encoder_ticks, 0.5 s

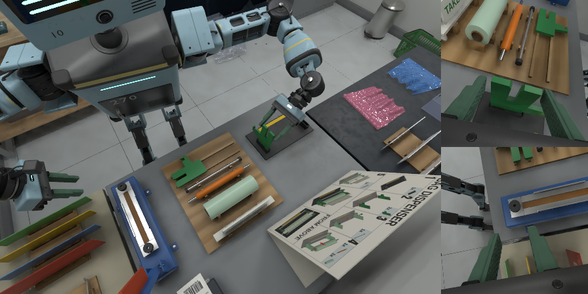R joints 123 62 -80 114 -58 83 -48, 420 -210 214, -10 49 -86, 98 21 0, 36. L joints 78 99 -63 106 -34 63 -84, 398 417 125, 23 -75 -62, -96 -29 0, 72. Torso joints 416. Base. Camera 736 94 758, -46 18 -87, 35 94 0
3449,2757,1137,3346,1393,2994,1507,36,2936,3175,1326,3252,1655,2770,1090,72,416,0,0,2048

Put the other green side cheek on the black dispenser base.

3449,2756,1137,3345,1393,2994,1506,36,2970,3131,1516,3367,1484,2842,1410,72,416,0,0,2048
